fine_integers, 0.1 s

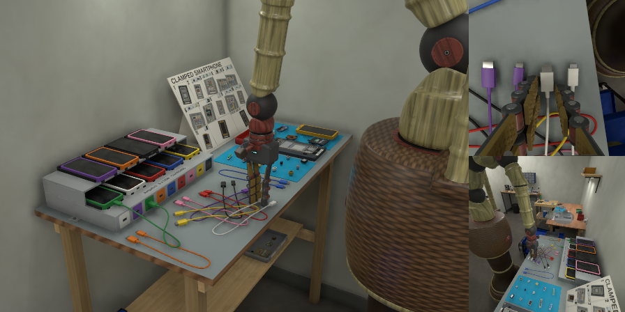R 471 -52 20, 0 -1 -100, -98 21 0, 21. Base. Camera -38 994 662, 45 -80 -40, -87 -50 1
47083,-5189,2010,19740,-24351,42,2108,0,0,0

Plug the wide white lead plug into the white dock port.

47014,-5194,1790,19701,-24315,27,41,15,2,-4
